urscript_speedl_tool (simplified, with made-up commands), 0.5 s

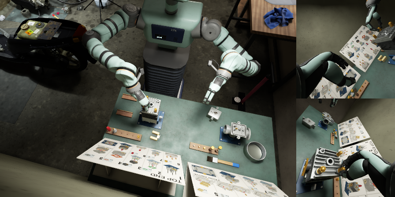R -29 761 354, -1 100 0, 60 0 -80, 5, tips 11 31 104, 20 50 105, 6 48 105. L 263 727 373, -22 90 -37, 46 43 78, 37, tips 12 -14 105, 17 -64 105, 4 -64 106. Base. Camera 969, -1 89 46, 100 1 0

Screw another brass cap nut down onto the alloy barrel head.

right: speedl(in_tool([0.001, 0.002, 0.000, 0.02, -0.01, 2.07]), a=5)
right: rq_move(255)
right: set_thumb([0.002, 0.002, -0.001])
right: set_index([0.000, -0.003, 0.000])
right: set_middle([-0.002, -0.003, -0.001])
left: speedl(in_tool([-0.001, 0.000, 0.000, 0.00, 0.00, 0.00]), a=5)
left: rq_move(138)
left: set_thumb([0.000, 0.000, 0.000])
left: set_index([0.000, 0.000, 0.000])
left: set_middle([0.000, 0.000, 0.000])
set_base([0.000, 0.000, 0.000])
